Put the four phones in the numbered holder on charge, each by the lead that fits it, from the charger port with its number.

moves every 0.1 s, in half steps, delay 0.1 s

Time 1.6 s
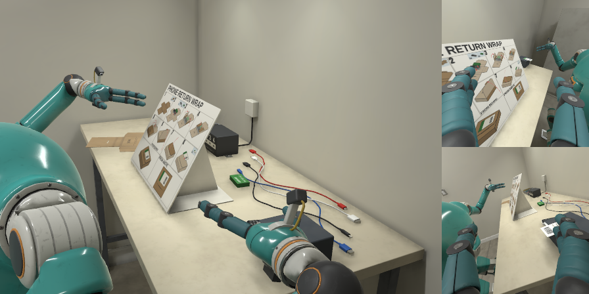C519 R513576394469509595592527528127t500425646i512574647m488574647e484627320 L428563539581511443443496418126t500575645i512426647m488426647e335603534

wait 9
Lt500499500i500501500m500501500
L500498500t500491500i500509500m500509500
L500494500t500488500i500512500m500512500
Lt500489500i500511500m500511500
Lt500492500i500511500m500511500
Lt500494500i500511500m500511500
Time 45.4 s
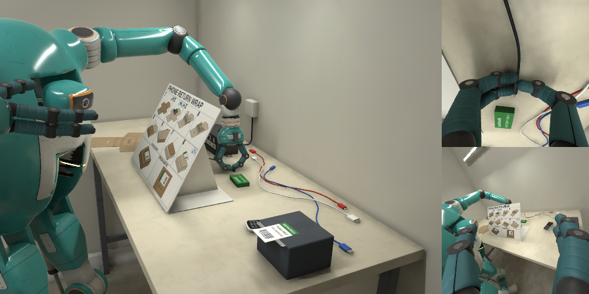C519 R436533399553509584580527446127t500425646i512574647m488574647e366583381 L512622556506599487591500541001t500511629i512495631m488491631e462523602

L500460500
L499450504500498500500
L492446517498486498500
L481448531495470497500
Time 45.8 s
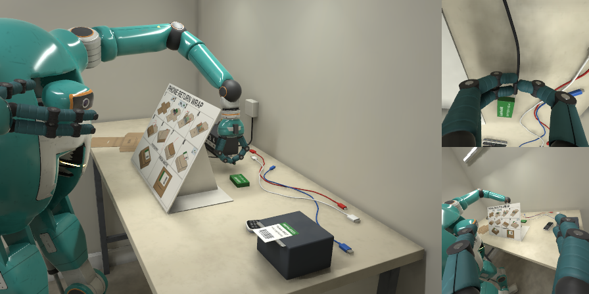C519 R436533399553509584580527446127t500425646i512574647m488574647e366583381 L512613556506599487591500541001t500511629i512495631m488491631e460519605

L471448547493454494500
L462450563493442494500
L450454579493436492500
L442460590493434492500
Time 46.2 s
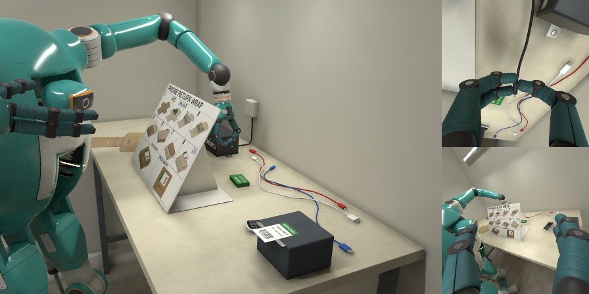C519 R436533399553509584580527446127t500425646i512574647m488574647e366583381 L506602566514598486573499569001t500511629i512495631m488491631e447511616

L434474596495436495500
L433486600498440498500
L433492602500444500500
L433496602500448500500e403482522
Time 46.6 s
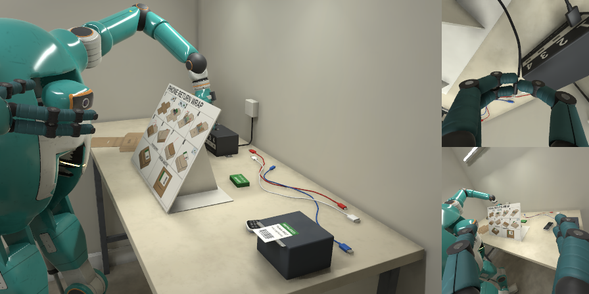C519 R436533399553509584580527446127t500425646i512574647m488574647e366583381 L492596587525596492532500595001t500511629i512495631m488491631e423504628

L435502601500454500500
L441508596500460502500
L447512587501468504500
L458510573501474504500
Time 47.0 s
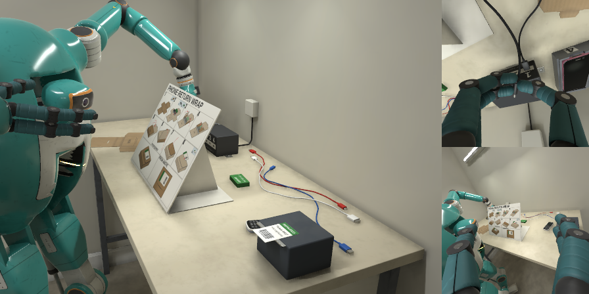C519 R436533399553509584580527446127t500425646i512574647m488574647e365583381 L477596610526596500497501600001t500511629i512495631m488491631e404500631

L467510558501480504500
L477506542502486502500
L487502522
L496502507500498500500
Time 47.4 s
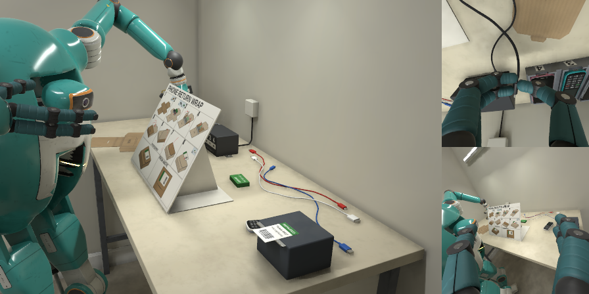C519 R436533399553509584580527446127t500425646i512574647m488574647e365583381 L470598623524597505481500598001t500511629i512495631m488491631e397498631

hold
hold
B500501501
B496505508
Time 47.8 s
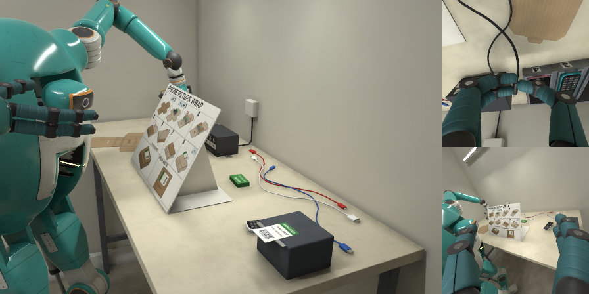C519 R436533399553509584580527446127t500425646i512574647m488574647e365583381 L469599624524597505480500598001t500511629i512495631m488491631e396498631

L500500500 B490512521
B483519534
B478525544
B475528548
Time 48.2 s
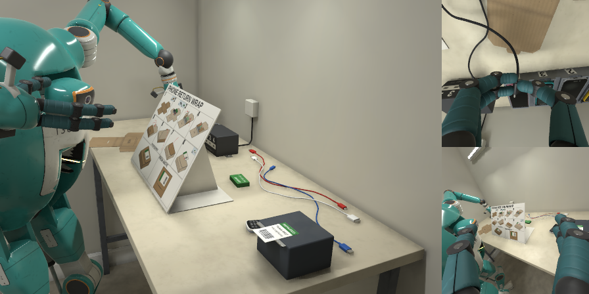C519 R441533411547509588584527453127t500425646i512574647m488574647e370583386 L456598638523597507472500596001t500511629i512495631m488491631e386498638

B476527546
B480522539
B487515528
B494508514
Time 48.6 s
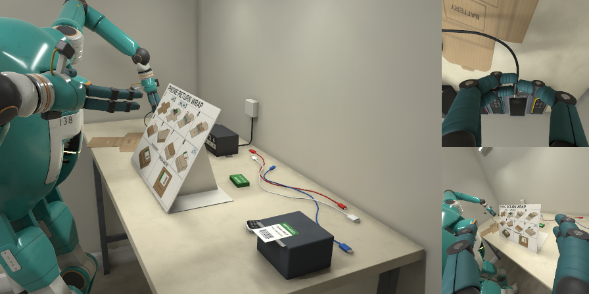C519 R445532436535509593589527464127t500425646i512574647m488574647e379583401 L430599662522597509460501592001t500511630i512495631m488491631e360498652

hold
hold
hold
hold
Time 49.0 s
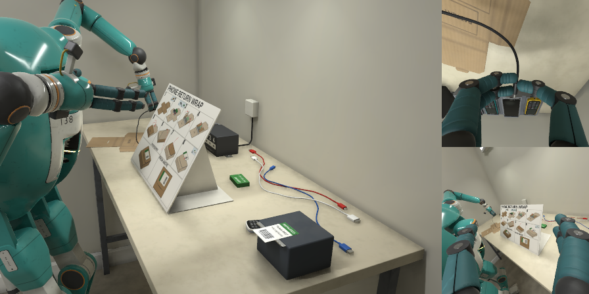C519 R446533437534509594590527465127t500425646i512574647m488574647e380583404 L428598663522597510459500591001t500511630i512495631m488491631e355498654

hold
hold
hold
hold
hold
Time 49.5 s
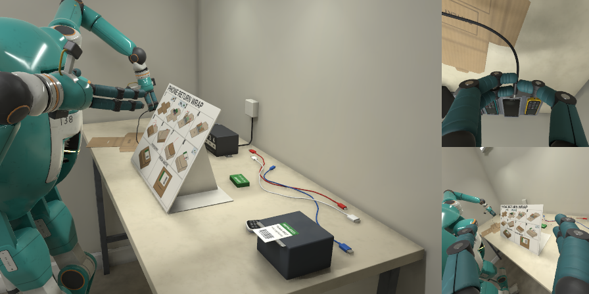C519 R446533437534509594590527465127t500425646i512574647m488574647e380583404 L428598663522597510459500591001t500511630i512495631m488491631e355498654

L505508513500500502500
L511518527499500504500
L515524536497498505500
L515528542496498507500
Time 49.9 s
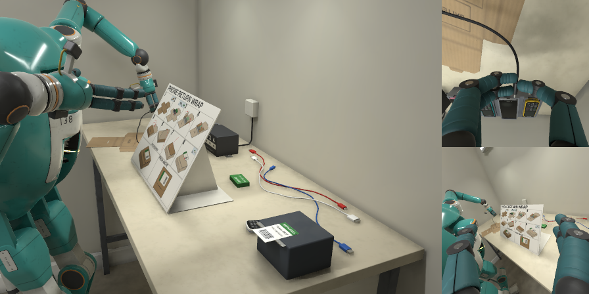C519 R446533437534509594590527465127t500425646i512574647m488574647e380583404 L430601667520598509459500591001t500511630i512495631m488491631e358498655

L517530547496500507500
L517528547496500507500
L517528545498498508500
L515528542498498508500
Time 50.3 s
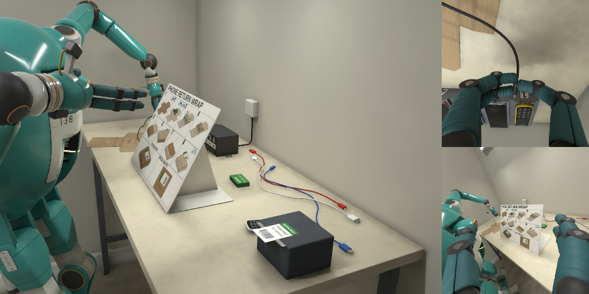C519 R446533437534509594590527465127t500425646i512574647m488574647e380583404 L433607677514599506458500591001t500511630i512495631m488491631e369502657

L513524535499500506500
L511518527499500504500
L505510515
hold
